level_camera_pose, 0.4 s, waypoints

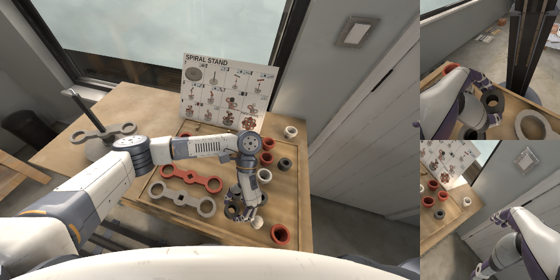R 450 244 179, 0 100 0, 0 0 100, 96, tips 15 -12 123, 21 106 124, 4 106 125, -13 107 122, -28 104 102. L 72 536 139, -42 87 -26, -54 -1 84, 40, tips 15 -18 124, 24 -72 125, 6 -73 125, -10 -40 61, -21 -40 55. Base. Head 0 52. Camera 593, 0 79 62, 100 0 0
R612561295500600500500500600096t500500500i500500500m500500500r500500500l500500500 L518634285458587474446499584040t500500500i500500500m500500500r500500500l500500500 B500500500 E500500

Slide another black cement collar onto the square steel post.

L500622297468587462424500565026t503465489i498519495m500518494r500499495l500499497
